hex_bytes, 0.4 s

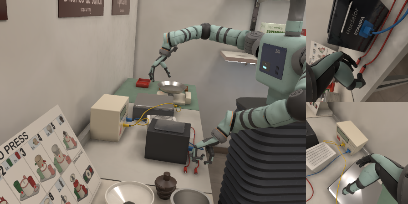R 70 331 1411, 33 93 -16, -94 31 -14, 74, tips 12 -4 105, 18 83 105, 3 83 105. L 228 542 930, -4 94 -34, 99 0 -11, 10, tips 14 -23 90, 15 -56 91, 5 -36 62. Base. Camera 574, 3 31 95, 100 -8 0

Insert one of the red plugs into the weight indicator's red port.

80080080080080080014A8008008008008008008008008008A777A91682A80B876DEC800800800800800800800800800800800800
